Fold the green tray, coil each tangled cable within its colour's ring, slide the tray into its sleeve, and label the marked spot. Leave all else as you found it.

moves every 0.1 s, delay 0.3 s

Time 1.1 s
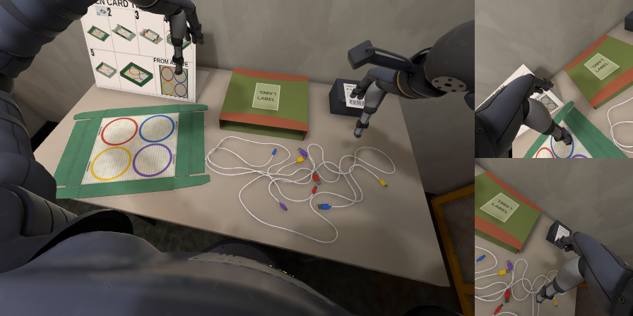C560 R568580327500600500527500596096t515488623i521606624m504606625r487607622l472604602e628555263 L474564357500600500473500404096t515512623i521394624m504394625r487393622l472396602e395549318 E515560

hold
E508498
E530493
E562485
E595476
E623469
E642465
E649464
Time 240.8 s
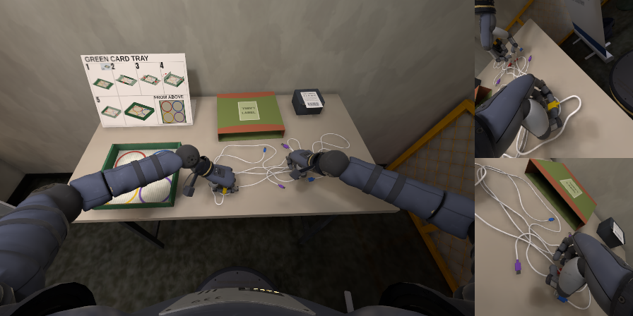C554 R547656346500600500462500592002t518534606i518560608m506543574r490540566l478540558e617592274 L489666331500600500400500506004t517467606i518441609m507455563r490457557l478458552e404599291 E500554

R466513494500490500500l501499501
R482509497
hold
R500500500500500501500
hold
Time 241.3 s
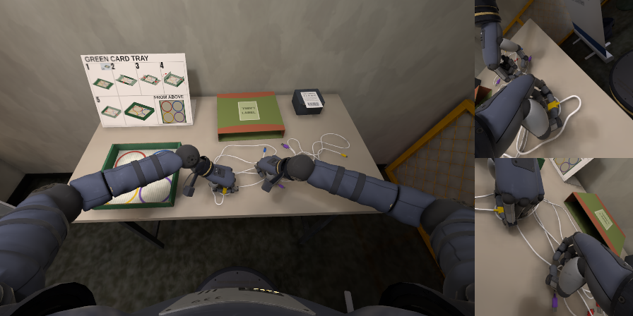C554 R525661341501600500442500581002t518534606i518560608m506543574r490540566l479539559e607598281 L489666331500600500400500506004t517467606i518441609m507455563r490457557l478458552e404598291 E500554

R500500500
R500501500
R500506501
R499511501
R499512501
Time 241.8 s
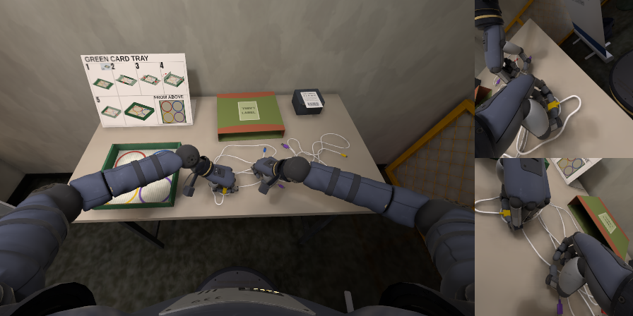C554 R523662341500600500441500581002t518534606i518560608m506543574r490540567l479539560e606599281 L489666331500600500400500506004t517467606i518441609m507455563r490457557l478458552e404598291 E500554

R499510501
hold
R500502500
hold
hold
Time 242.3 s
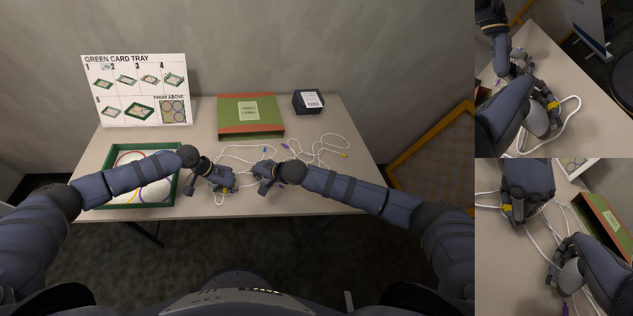C554 R523666342500600500441500581002t518534606i518560608m506543574r490540567l479539560e604601281 L489666331500600500400500506004t517467606i518441609m507455563r490457557l478458552e404598291 E500554

R500501499500489499500 L495501501500492500500
R499501499500478499500 L490501502500483500500
R500501499499474500500 L487501502501477500500
R499501499499474500500 L487501501500476500500
R500501499500474500500 L488501501500476500500
R500501499500476500500e497482517 L489501501500476500500
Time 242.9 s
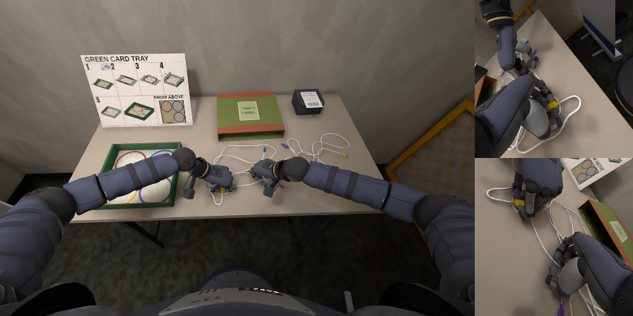C554 R522667341500600500423500564002t518534606i518560607m506543574r490540567l479539560e606595285 L486666332500600500401500486004t517467606i518441609m507455563r490457557l478458552e399599287 E500554

R500501500500485500500 L491501501500475500500
R500501500500494500500 L492501501500475500500
L493502501500474500500
Ri499501501 L494502500500472500500
L495501500500469501500
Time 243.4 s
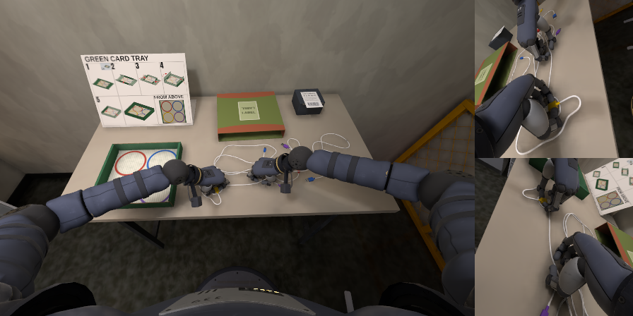C554 R523666341500600501407500536002t518534606i518560607m506543574r490540567l479539560e605588292 L481666333500600500417500445004t517467606i518441609m507455563r490457557l478458552e394602278 E500554

L495501500500465501500
L495501501501461501500
L496501500501459501500
L497501499500460500500e533525485
L498501499500464500500
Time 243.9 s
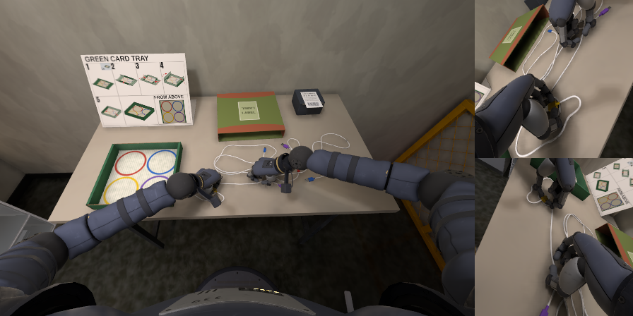C554 R523666341500600500406500535002t518534606i518560608m506543574r490540567l479539560e605588292 L478666333500600500462500407004t517467606i518441608m507455563r490457557l478458552e401614266 E500554

L499501500500478501500
L500501500500492501500
Ri500500501
R499501500
hold
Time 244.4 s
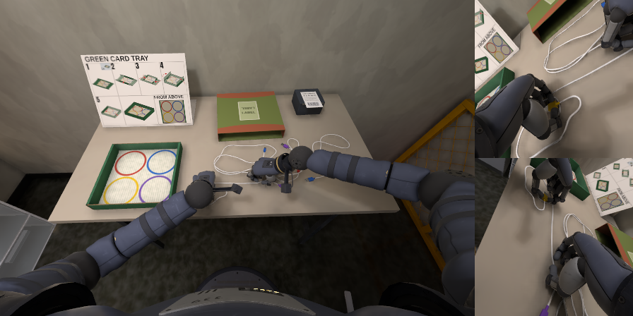C554 R522666341500600500406500535003t518534606i518560608m506543574r490540567l479539560e605588292 L477666333500600500510500401004t517467606i518441608m507455563r490457557l478458552e412623261 E500554

hold
hold
Ri499501501
hold
Ri499501502
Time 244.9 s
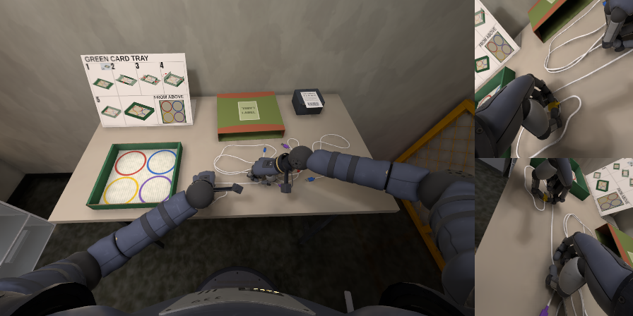C554 R522666341500600500406500535002t518534606i518559608m506543574r490540567l479539560e605588292 L477666333500600501511501401004t517467606i518441608m507455563r490457557l478458552e413623261 E500554

hold
hold
hold
L503501500m500501501
Ri499502501 L506501500t501497499i501504498m500501502r500501501l501501501
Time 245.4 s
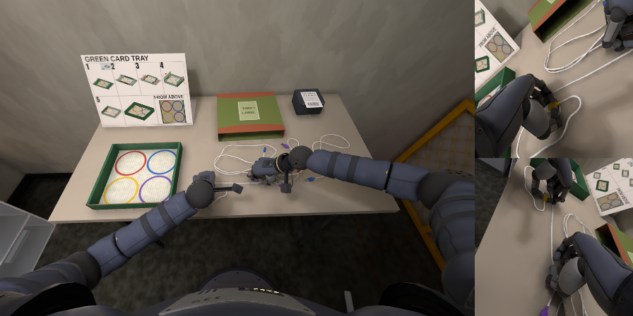C554 R522666341500600500406500535002t518534606i518559608m506543574r490540567l479539560e605588292 L477666333500600501511501401004t517467606i518441608m507455563r490457557l478458552e413623261 E500554

Lt501500500i500499499m500501505r500501502l501502503
L503501500t501503500i500495499m500501509r500501505l501502506
Lt501504500i499494499r500501504l500501504
Ri499502501 Lt501505500i499495500m499500505l500500503
Li499496501r500500502l500500502
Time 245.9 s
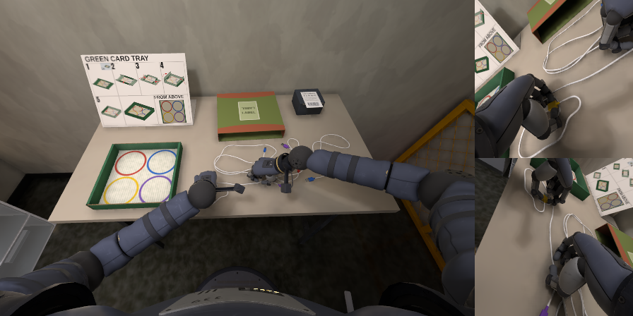C554 R523666341500600500406500535002t518534606i518559608m506543574r490540567l479539560e605588292 L478666333500600501511501401004t517467606i518440608m507456567r490458559l479460554e414623262 E500554

Lt500505502i499496501r500500502
L500499501500501500500t500504502i499496501r500500502
Ri499502501 L500492501500507500500t500504502r500500502
L500486501500516500500t500504502
L500486501500532500500t500501500r500501501
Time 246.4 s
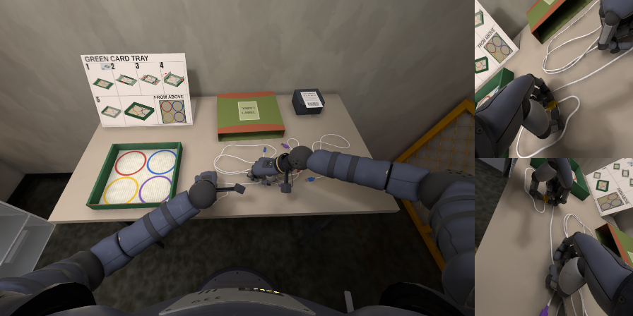C554 R522666341500600500406500535002t518534606i518560608m506543574r490540567l479539560e605588292 L479666333500600500510500401009t518470606i518436607m506457574r490459564l478461559e414623262 E500554

Ri499502501 L500490501499546500500t500496499i501504499m500500499r500501499l501500499e457467519
L499494501500550500500t500499499i500501500m500500501r500501501l500500501e458461524
L499497501500548499500t500497499i500502499m501500500r499500500l501500500
L500500500499543499500t500501500i499500500m500500501r500500501l500500501
L500499501499538499500t500499499i500503499m500500499r500500499l500500499
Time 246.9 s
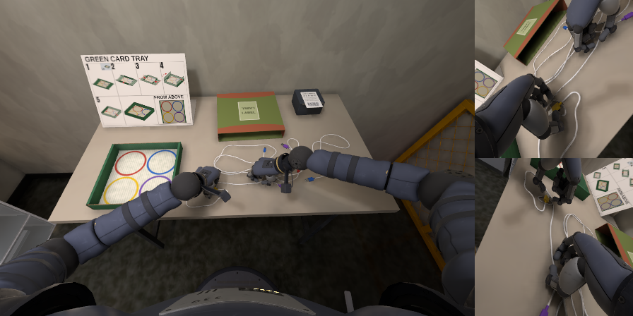C554 R523667341500600500406500535002t518534606i518560608m506543574r490540567l479539560e605588292 L479661333499600500451500413011t517471606i518435607m506457573r490460565l479461559e398611270 E500554

L500499501500534499500t500498499i501504499m500500497r500500497l500500497
Ri499502502 L501499501500533499500t500497499
L501500501500532500500t500501501i500499501m500500502r500500502l500500501
L501500501500533500500i499497501m500500502r500500502l500500502
L501501500499536500500m500500502r500500502
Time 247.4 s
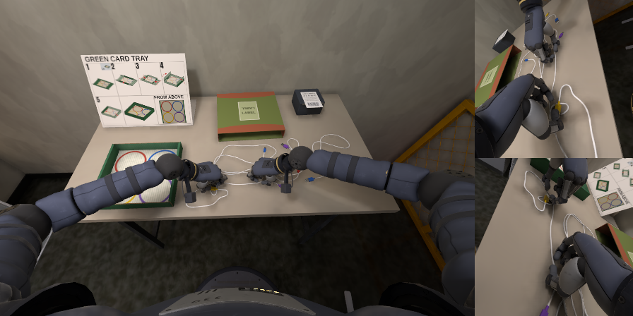C554 R523667341500600500406500535003t518534606i518560607m506543574r490540567l479539560e605588292 L479660333500600500409500459008t517470605i518437607m506457572r490460564l478461557e392599280 E500554

L501500500499540500500l501500501
L501500500500544500500r500500501
L501500500500548499500
L501500499500551500500
L501500499500553500500
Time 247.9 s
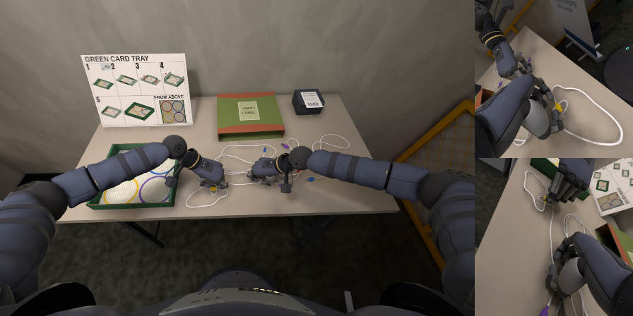C554 R523666341500600500406500535003t518534606i518560608m506543574r490540567l479539560e605588292 L479660333499600500403499525010t517471606i517435608m506457574r490460566l479461559e398595290 E500554

L501500500500554500500
L501501500500552501500
L500501500500546501500e536489518
L500501500500537501500
L499501500500521501500
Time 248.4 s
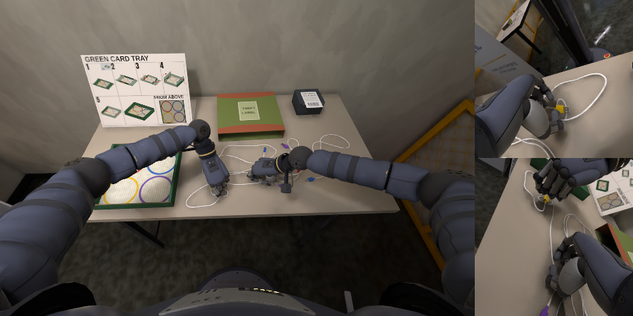C554 R522666341500600500406500535003t518534606i518560608m506543574r490540567l479539560e605588292 L480660333501600500463500593010t517471606i517435608m506457574r490460566l479461559e418592304 E500554

hold
hold
L500500501500500500500
hold
hold
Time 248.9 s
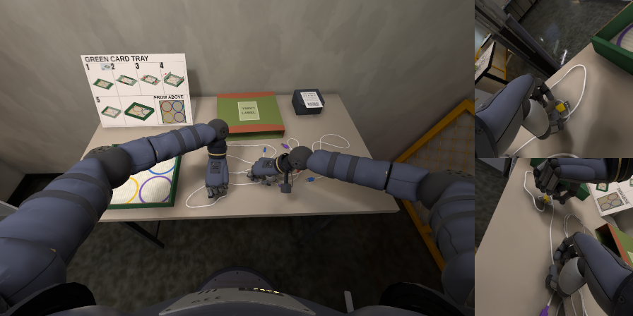C554 R522667341500600500406500535003t518534606i518560608m506543574r490540567l479539560e605588292 L480661333500600500506500600010t517471606i517435608m506457574r490460566l479461559e430589309 E500554

L498501497502500500500t499505500i499495500
L497501495504500500500t498513501i499487500
L496501494505500500500
L497500494505500499500i499493500
Lt500502500
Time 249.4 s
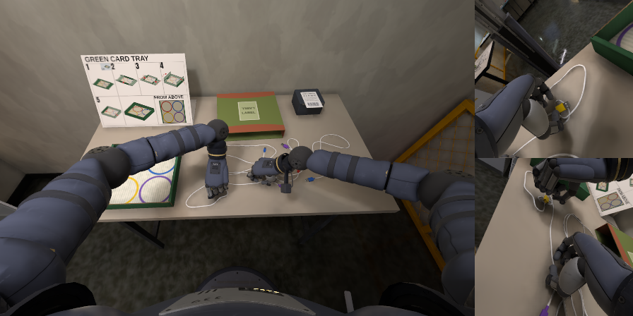C554 R522667341500600500406500535003t518534606i518560608m506543574r490540567l479539560e605588292 L479661332500600502507498600018t517477607i517429608m506457574r490460566l479461559e428589309 E500554

hold
L500500500
hold
L500501500
L499506500
L498512501501500500500
L497514501
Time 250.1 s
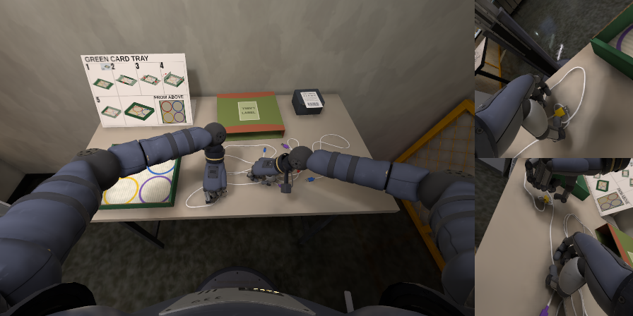C554 R522667341500600500406500535003t518534606i518560608m506543574r490540567l479539560e605588292 L478661330501600507507493600029t516484607i516422608m506457574r490460566l479461559e424589308 E500554

Ri499501501 L497511501
L499506501
hold
hold
L500502501500486500500
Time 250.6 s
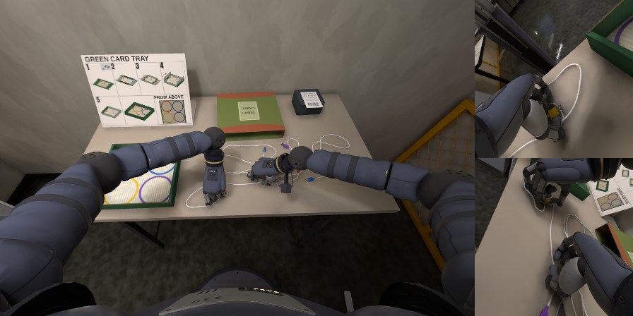C554 R522667341500600500406500535003t518534606i518560608m506543574r490540567l479539560e605588292 L477666331501600508507492599029t516484607i516422608m506457574r490460566l479461559e425591307 E500554

L500502502500470500500
L499502502500460500500e477505489
L499502502500455500500t501501500
L499502502500454500500
L499502502500455500500t502501500
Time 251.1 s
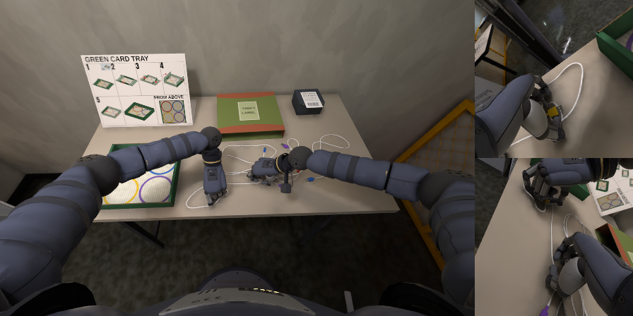C554 R522667341500600500406500535003t518534606i518560608m506543574r490540567l479539560e605588292 L477666331499600508487492599028t515484607i516423607m506457574r490460566l479461559e422593305 E500554

L499502501500457500500i500498501
L499502501500459499500e472503480
L499502501500461499500
L499502501500464500500
L499502500500470500500
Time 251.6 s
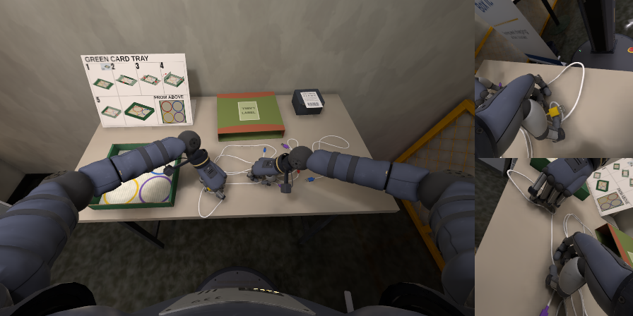C554 R522667341500600500406500535002t518534606i518560608m506543574r490540567l479539560e605588292 L477666332493600504416492554029t515484607i516423607m506457574r490460566l479461559e405596295 E500554

L499502501500477500500i499498502
L500502501500487500500
Lt502500500
L499502500500498500500
Li499497501
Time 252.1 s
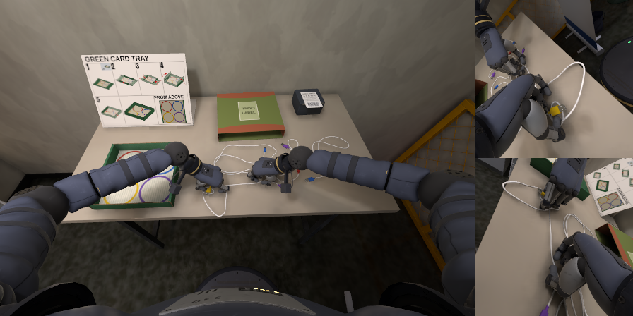C554 R523666341500600500406500535002t518534606i518560608m506543574r490540567l479539560e605588292 L477666332492600500400492504029t516484607i516423607m506457574r490460566l479461559e398597288 E500554

Li498497501
Lt500500499
L500502501500497500500t499501499
L500502501500489500500t499501500
L499502501500481501500t499501500
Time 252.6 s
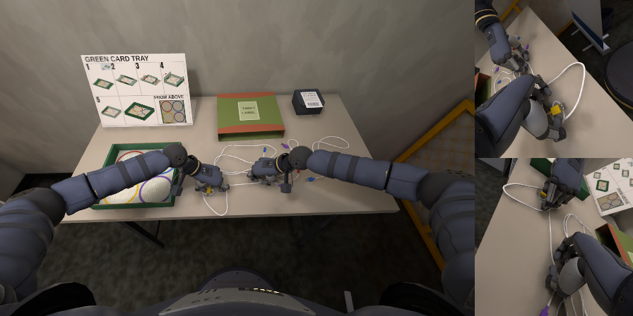C554 R523666341500600500406500535002t518534606i518560608m506543574r490540567l479539560e605588292 L477666332493600500400493501029t517484607i516422608m506457574r490460566l479461559e397597288 E500554

L499502501500476501500t499501500
L499502501500473501500
L499502500500472500500
L499502501500471500500
L498502501500470501500i499499501
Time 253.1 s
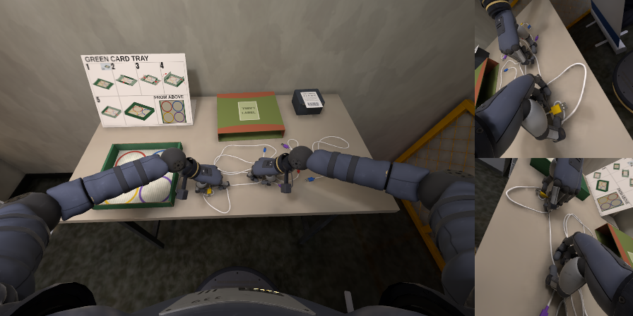C554 R522666341500600500406500535003t518534606i518560608m506543574r490540567l479539560e605588292 L477666332493600498404492473030t516484607i516422607m506457574r490460566l479461559e395598283 E500554

L498502501500469501500
L498503501500467501500
L499503501500464501500
L498502501500460501500
L498502501500458501500i499499501
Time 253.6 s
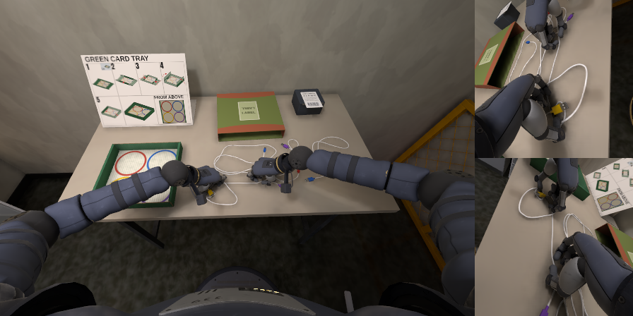C554 R522666341500600500406500535003t518534606i518560608m506543574r490540567l479539560e605588292 L477666332495600495427493432030t515484607i516421608m506457574r490460566l479461559e395604277 E500554

L498502501500460500500t501500500e527523489
L498502500500468500500
L498502500500482501500
hold
hold
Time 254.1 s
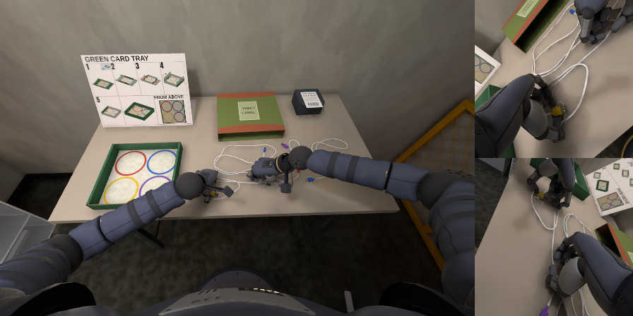C554 R522666341500600500406500535003t518534606i518560608m506543574r490540567l479539560e605588292 L477666333500600493486493401030t516484607i516422608m506457574r490460566l479461559e405616269 E500554

Li499499501
Lt500499500
hold
L499499500500501500500
L501492500501504500500
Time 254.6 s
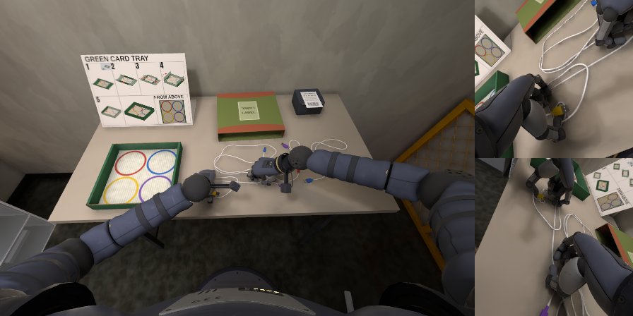C554 R522666341500600500406500535003t518534606i518560608m506543574r490540567l479539560e605588292 L477666333500600493502493400029t516484607i516422608m506457574r490460566l479461559e409618267 E500554

L502486501503513500500
L501486502504531500500t500501500i500501499
L499491501504545499500
L498496500503549498500e462462516
L499498500502546498500
